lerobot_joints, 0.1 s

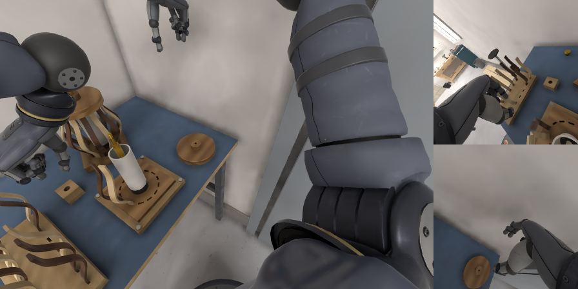R joints 130 26 -120 68 -91 102 -82, 625 -292 383, 0 0 -100, 34 -94 0, 72, tips 15 3 125, 24 90 126, 7 90 125, -10 40 66, -21 39 59. L joints 126 7 -115 94 109 -107 154, 477 72 265, 1 4 -100, -17 -98 -4, 11, tips 15 -28 125, 15 -66 126, 6 -42 73, -10 -41 65, -21 -39 58. Torso joints 658. Base. Camera 113 -49 568, 53 -42 -73, -62 -79 0
{"right_j1.pos": 129.5, "right_j2.pos": 26.4, "right_j3.pos": -120.4, "right_j4.pos": 68.4, "right_j5.pos": -90.9, "right_j6.pos": 101.8, "right_j7.pos": -81.5, "right_grip.pos": 75, "right_thumb_x.pos": 14.6, "right_thumb_y.pos": 3.3, "right_thumb_z.pos": 124.5, "right_index_x.pos": 24.1, "right_index_y.pos": 89.8, "right_index_z.pos": 125.6, "right_middle_x.pos": 6.7, "right_middle_y.pos": 90.1, "right_middle_z.pos": 125.3, "right_ring_x.pos": -9.8, "right_ring_y.pos": 40.1, "right_ring_z.pos": 66.1, "right_little_x.pos": -21.0, "right_little_y.pos": 38.5, "right_little_z.pos": 59.4, "left_j1.pos": 125.5, "left_j2.pos": 6.6, "left_j3.pos": -114.5, "left_j4.pos": 94.2, "left_j5.pos": 108.7, "left_j6.pos": -107.1, "left_j7.pos": 154.4, "left_grip.pos": 12, "left_thumb_x.pos": 15.2, "left_thumb_y.pos": -28.2, "left_thumb_z.pos": 124.6, "left_index_x.pos": 14.9, "left_index_y.pos": -66.5, "left_index_z.pos": 125.6, "left_middle_x.pos": 6.3, "left_middle_y.pos": -42.4, "left_middle_z.pos": 72.6, "left_ring_x.pos": -9.9, "left_ring_y.pos": -41.5, "left_ring_z.pos": 64.7, "left_little_x.pos": -21.2, "left_little_y.pos": -39.5, "left_little_z.pos": 57.8, "t1.pos": 657.6, "forward.pos": 0.0, "left.pos": 0.0, "turn_left.pos": 0.0}

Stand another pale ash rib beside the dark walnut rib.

{"right_j1.pos": 129.5, "right_j2.pos": 26.3, "right_j3.pos": -120.4, "right_j4.pos": 68.4, "right_j5.pos": -91.0, "right_j6.pos": 101.8, "right_j7.pos": -81.5, "right_grip.pos": 75, "right_thumb_x.pos": 14.6, "right_thumb_y.pos": 3.6, "right_thumb_z.pos": 124.5, "right_index_x.pos": 24.1, "right_index_y.pos": 90.0, "right_index_z.pos": 125.6, "right_middle_x.pos": 6.7, "right_middle_y.pos": 90.3, "right_middle_z.pos": 125.3, "right_ring_x.pos": -9.8, "right_ring_y.pos": 40.1, "right_ring_z.pos": 66.0, "right_little_x.pos": -20.6, "right_little_y.pos": 38.4, "right_little_z.pos": 58.7, "left_j1.pos": 127.5, "left_j2.pos": 14.4, "left_j3.pos": -113.3, "left_j4.pos": 106.2, "left_j5.pos": 99.8, "left_j6.pos": -102.1, "left_j7.pos": 143.8, "left_grip.pos": 11, "left_thumb_x.pos": 15.2, "left_thumb_y.pos": -28.3, "left_thumb_z.pos": 124.5, "left_index_x.pos": 14.7, "left_index_y.pos": -65.8, "left_index_z.pos": 125.5, "left_middle_x.pos": 6.3, "left_middle_y.pos": -43.4, "left_middle_z.pos": 74.4, "left_ring_x.pos": -9.9, "left_ring_y.pos": -40.5, "left_ring_z.pos": 65.5, "left_little_x.pos": -21.6, "left_little_y.pos": -39.6, "left_little_z.pos": 59.0, "t1.pos": 657.6, "forward.pos": -0.1, "left.pos": 0.0, "turn_left.pos": 0.0}
